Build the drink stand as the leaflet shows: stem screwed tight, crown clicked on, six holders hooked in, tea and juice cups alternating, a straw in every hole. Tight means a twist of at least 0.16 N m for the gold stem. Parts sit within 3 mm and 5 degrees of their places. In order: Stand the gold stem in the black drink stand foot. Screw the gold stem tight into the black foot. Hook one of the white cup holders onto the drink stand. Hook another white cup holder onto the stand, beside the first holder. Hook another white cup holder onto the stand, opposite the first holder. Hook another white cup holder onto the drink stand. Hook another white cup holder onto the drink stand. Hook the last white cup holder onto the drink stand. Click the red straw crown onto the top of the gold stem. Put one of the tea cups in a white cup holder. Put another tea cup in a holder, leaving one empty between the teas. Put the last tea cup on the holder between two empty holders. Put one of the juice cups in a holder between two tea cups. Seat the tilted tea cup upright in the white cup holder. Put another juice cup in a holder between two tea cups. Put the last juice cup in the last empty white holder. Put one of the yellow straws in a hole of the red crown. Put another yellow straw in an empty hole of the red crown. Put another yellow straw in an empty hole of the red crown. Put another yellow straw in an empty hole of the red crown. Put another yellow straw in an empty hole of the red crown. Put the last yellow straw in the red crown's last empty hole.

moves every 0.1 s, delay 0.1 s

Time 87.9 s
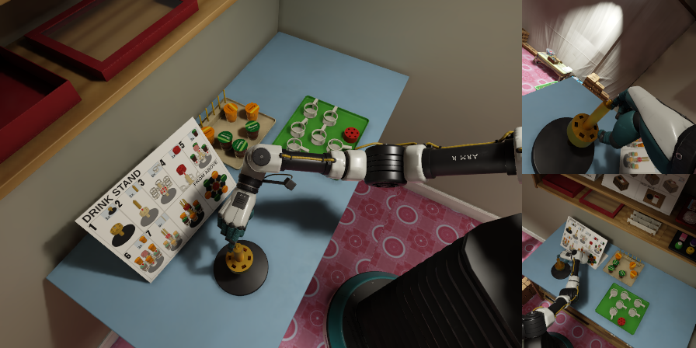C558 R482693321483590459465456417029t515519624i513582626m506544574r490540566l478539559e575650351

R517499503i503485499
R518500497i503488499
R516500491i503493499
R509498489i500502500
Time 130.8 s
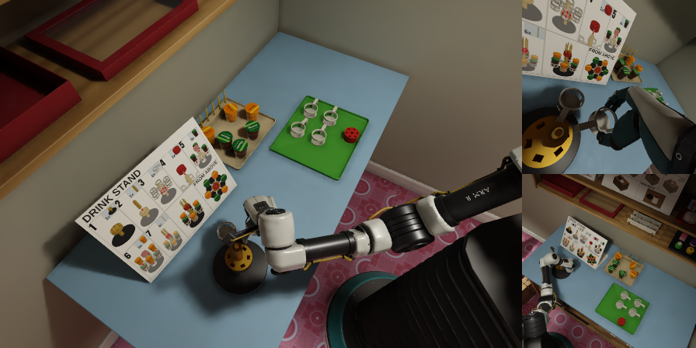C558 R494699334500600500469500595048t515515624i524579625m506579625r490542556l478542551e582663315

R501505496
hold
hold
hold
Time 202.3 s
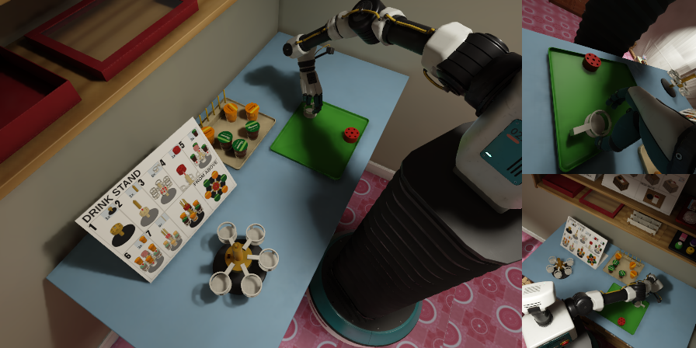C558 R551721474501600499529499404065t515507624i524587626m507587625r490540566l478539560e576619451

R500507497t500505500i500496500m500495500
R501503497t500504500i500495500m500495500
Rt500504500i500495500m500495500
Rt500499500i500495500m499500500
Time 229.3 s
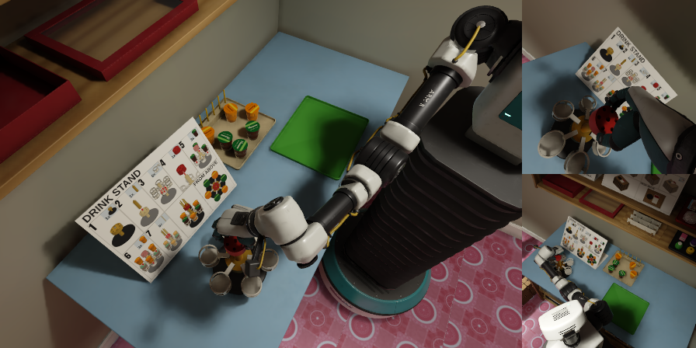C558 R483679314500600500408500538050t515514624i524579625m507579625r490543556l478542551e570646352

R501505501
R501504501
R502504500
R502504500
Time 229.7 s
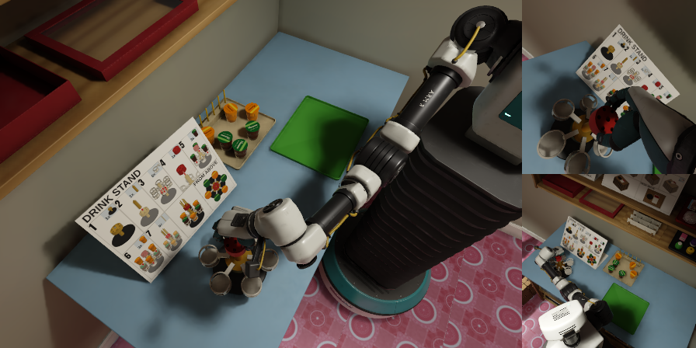C558 R482681315500600500408500538050t515514624i524579625m507579625r490543556l478542551e570646352

R502505500
R501504500
R502505500
R502507500501500499500
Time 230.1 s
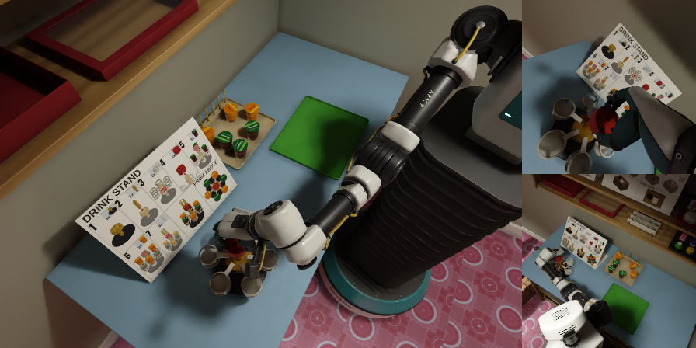C558 R483683315500600500408500538050t515513624i524579625m507579625r490543556l478542551e570647353

R502509500
R501511500
R502513500i497484498m499486497
R501499499500500500500
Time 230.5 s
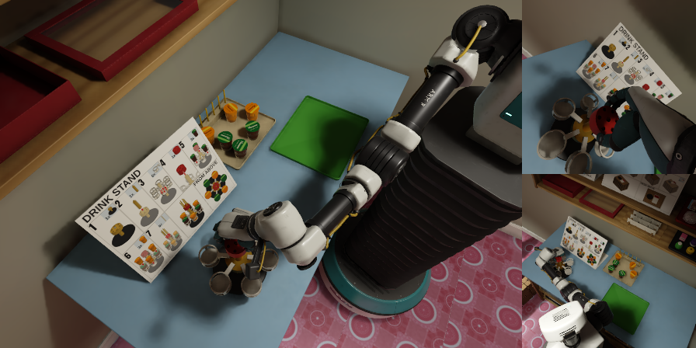C558 R482684315500600501408499538050t515513624i524578625m507578625r490543556l478542551e570646352

Rt502531494i499485498
R501500500
hold
R502500500
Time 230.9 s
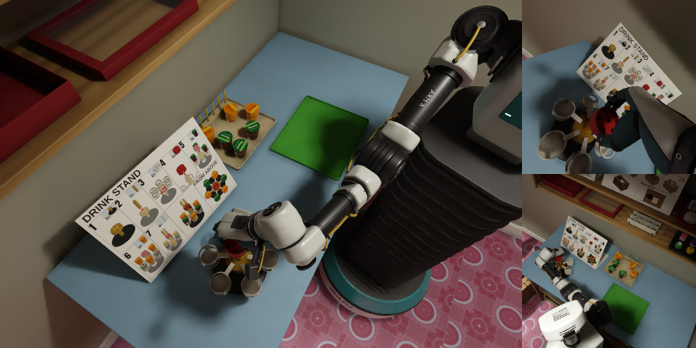C558 R482683315500600500408500538050t514512624i524578625m506578625r490543556l478542551e570646352

hold
R502499500500500499500
R502497500
R502495500
hold
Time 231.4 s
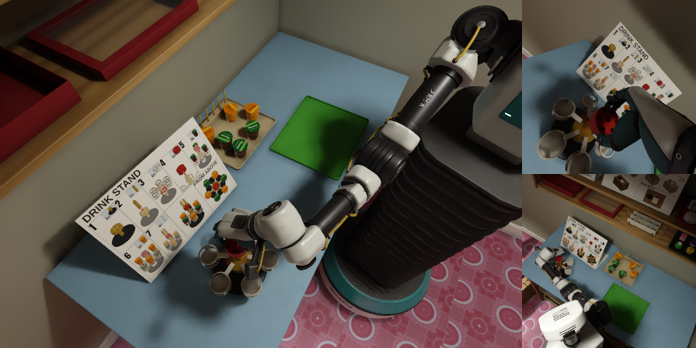C558 R482683315500600500408500538050t514513624i524578625m506578625r490543556l478542551e570646352

hold
R502496500t502522496i499490498m500490497
Rt501506500i500497500m500497500
Rt500499500i500501500m500501500
Rt500497500i500503500m500503500
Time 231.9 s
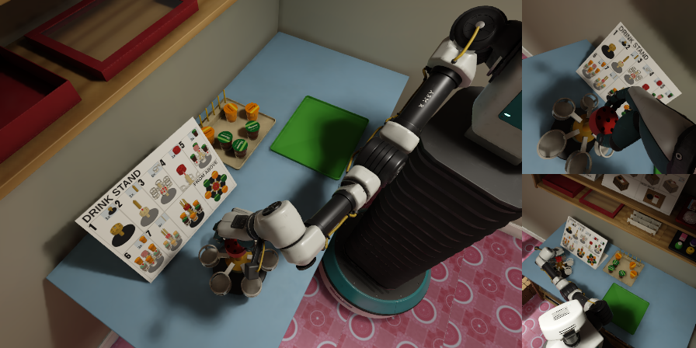C558 R482683315500600501408500538051t515512624i524579625m506579626r490543556l478542551e570646352

R502495500t500495500i500505500m500505500
R502494500t500487499i500514499m500514499r500498503l500499501
R502487501t500491500i500510500m500510500r500498506l501498505
R502481505500501500500t500496500r500499504l500499504
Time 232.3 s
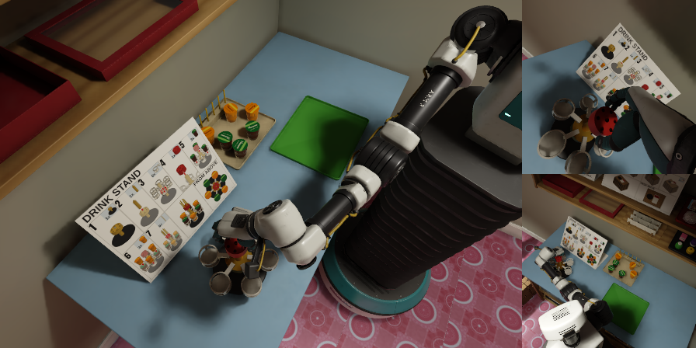C558 R483682315500600500408500538066t515505624i524586626m506586626r490542557l478542551e570646352

R502484521500503500500r500500502l501498504
R503495538501506500500r500500502l500499504
R504507551501508500500l501499504
R505511554500508501500r500500502l500500502
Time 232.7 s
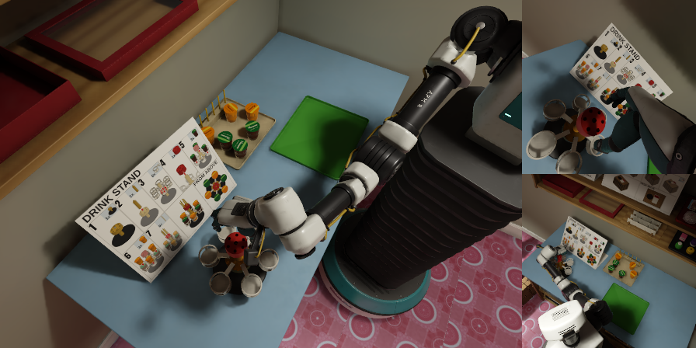C558 R483677322500600501409500542076t514501624i524592626m506592626r490541561l478539557e570649356

R505513556500509501500r500500502l500500501
R505513557500509500500r500500502
R504513556500509500500r500500502
R504513556500509500500
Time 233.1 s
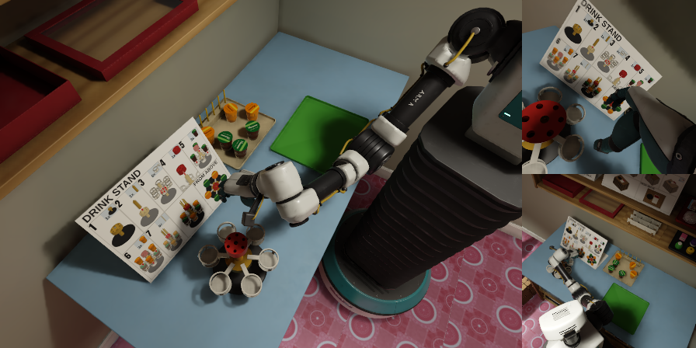C558 R484683344500600500415500553076t514501624i524592626m506592626r490541564l478539559e571660371

R505513556501509500500
R505512556501509500500
R505513556500509500500
R504513556500509500500
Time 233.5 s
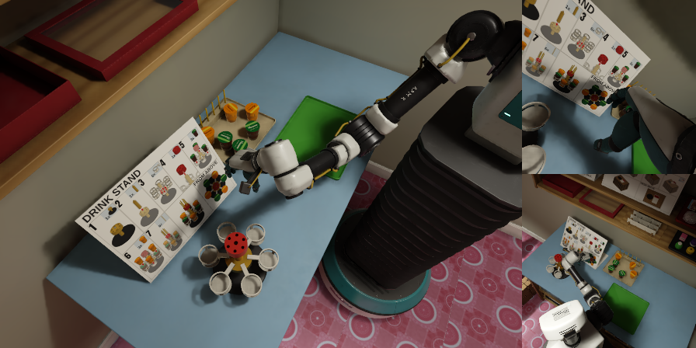C558 R485689367500600501422499563075t514501624i524592626m506592626r490541565l478539559e571666390

R504513556500509500500
R504512556500509500500
R504512556500509500500
R504513555500508500500
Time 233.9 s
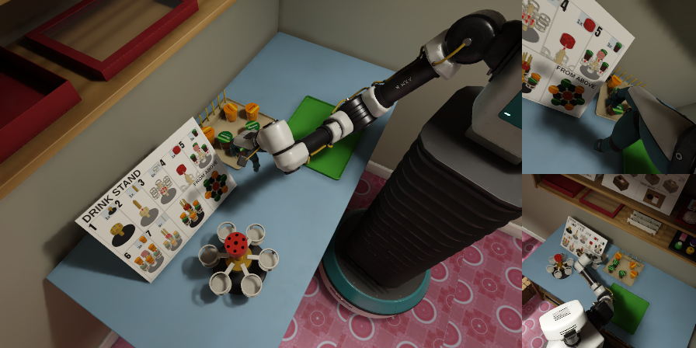C558 R487695389500600500430500572075t514501624i524592626m506592626r490541565l478539559e571666413

R505513556500508500500
R505513556500509500500
R504513556500509500500
R503513556501509500500
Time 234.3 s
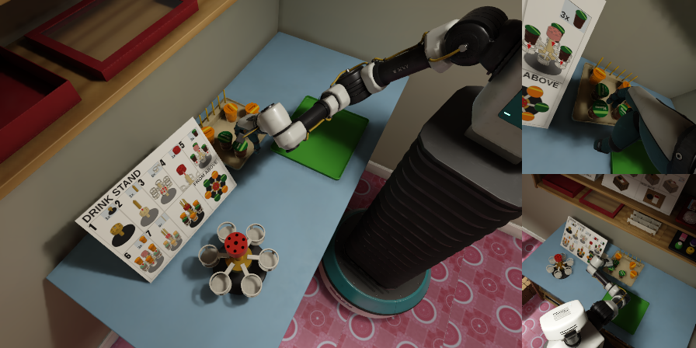C558 R488701412500600500439500579075t514501624i524592626m506592626r490541565l478539559e572659436

R503511553501508500500
R504510549500508500500
R503509541500507500500
R503507532500505500500
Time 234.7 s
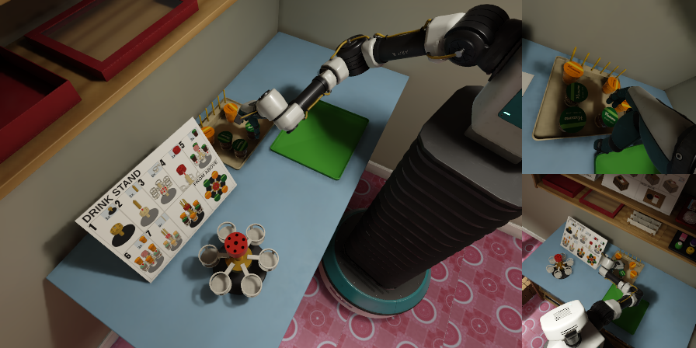C558 R489706433500600500449500586075t514501624i524592626m506592626r490541565l478539559e572644453

R502504520500503500500
R501501513500502500500
hold
R501499501
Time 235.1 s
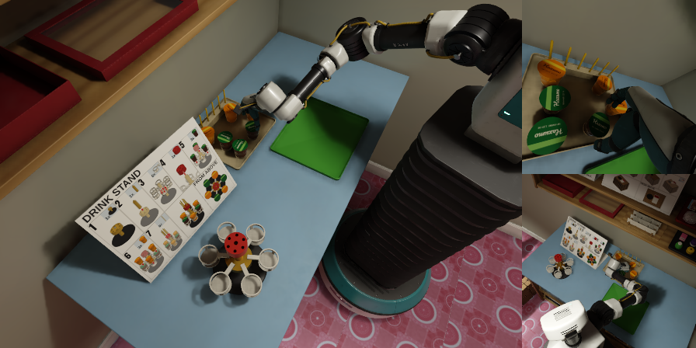C558 R490709443500600500454500589075t514501624i524592626m506592626r490541565l478539559e571637458

R501498499
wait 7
R500498499
hold
hold
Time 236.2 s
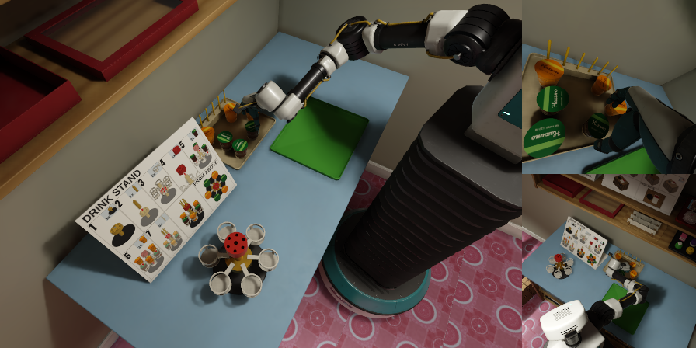C558 R489709444500600500454500589075t514501624i524592626m506592626r490541565l478539559e571636459

R501499499
hold
R502503499t501505500i499496500m500495500
R503512500
R504520500t500505500i500496500m500495500
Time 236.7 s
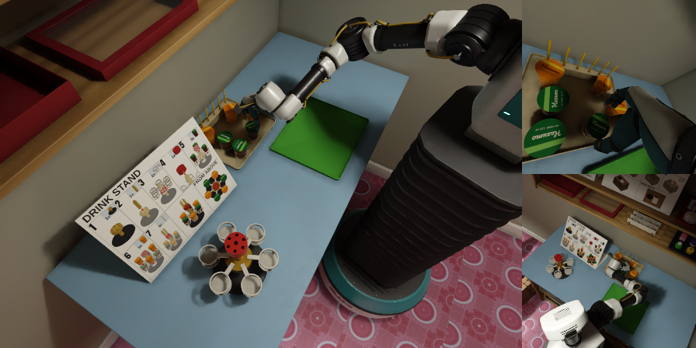C558 R489710444500600500454500589073t515502624i524591626m506591626r490541565l478539559e571638458

R503521499501501500500t500505500i500496500m500495500
R502518499t500505500i500496500m500495500
R501514499t500504500i500496500m500495500
R501509499t500504500i500495500m500495500
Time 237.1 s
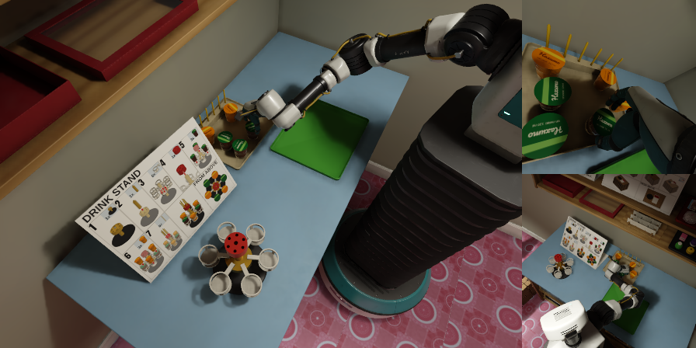C558 R490718444500600500455500589060t515509624i524585626m506584626r490541565l478539559e575648452

Rt500504500i500495500m500494500
Rt500504500i500495500m500494500
Rt500504500i500495500m500494500
Rt500499500i500495500m500499500
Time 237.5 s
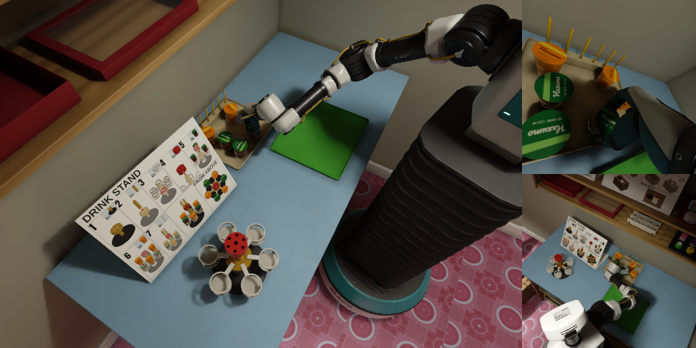C558 R490721444500600501455499589050t515513624i524579626m506577626r490541565l478539559e576650450

Ri500495500
Rt500501500i500499500m500498499
Rt500508500i500498500m500495499
Rt501514498i500496499m500493498r500500497l501501498
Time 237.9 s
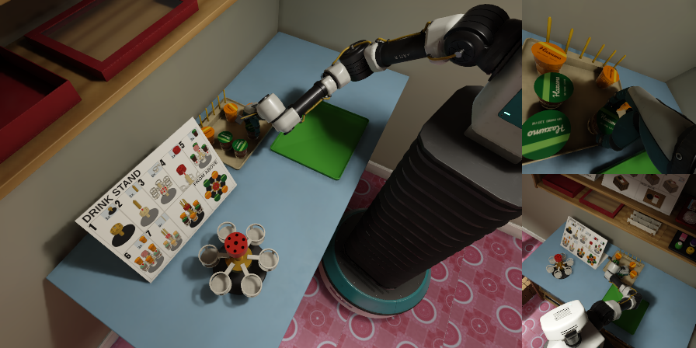C558 R491721444500600501455499589048t515513625i524575626m506575626r490541565l478539559e576650451

Rt501517498i499494499m500492498l501501497
Rt501515498i499494499r500500497
Rt500516498i499492499m500491498r500500497l501501498
Rl501501498
Rr500500497l500500498
Rt501516498l500500498
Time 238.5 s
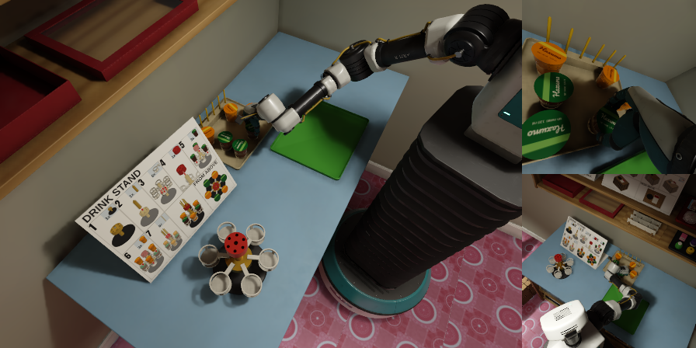C558 R491721444500600501455499589045t515514624i524575626m506575626r490541561l479540555e576650450

Rr500501497l500500498
hold
R500492500r500501498l500501498
R500481500
R500468496500499500500
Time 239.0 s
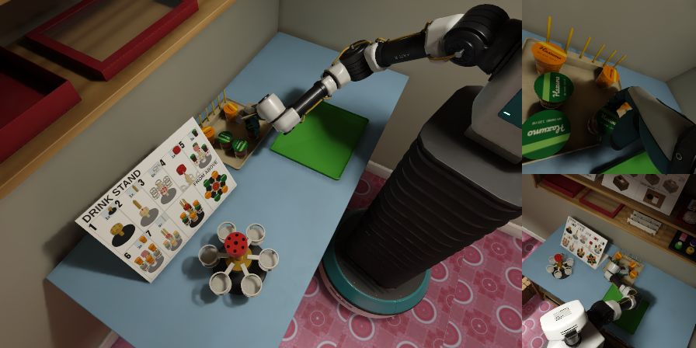C558 R491720444500600500455500589045t515514624i524574626m506575626r490542557l479541552e576650451

R501458489499497500500r499501499l500501499
R504457476499493500500
R508464460500489499500
R510472448500487499500
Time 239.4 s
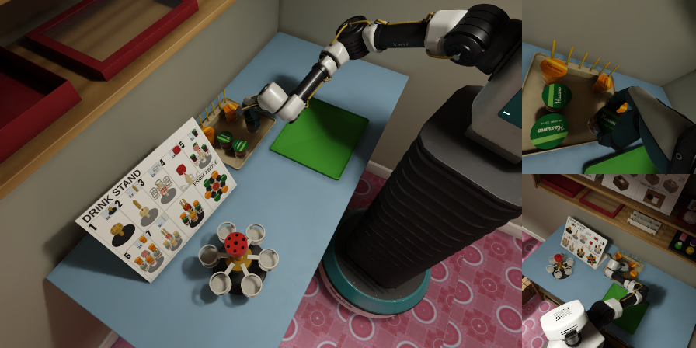C558 R491707440499600500451500587045t515514624i524574626m506575626r490543556l478542551e570634460

R510477443500485499500
R509479443500485500500
R509480443500485500500
R509481443500485500500
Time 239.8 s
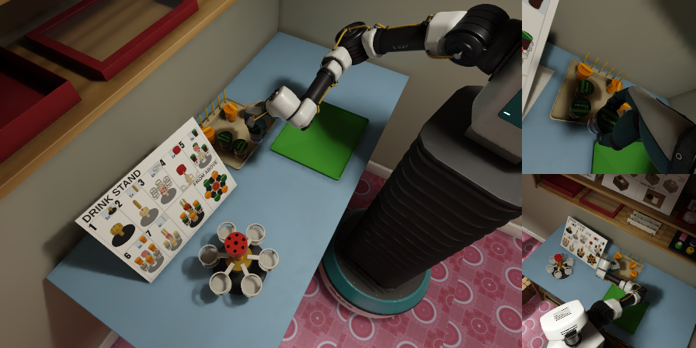C558 R495697419500600500435500576045t515514624i524574626m506575626r489543556l478542551e571642455

R508483442500484500500
R506486441500484500500
R504488440500484500500
R503491440500484500500
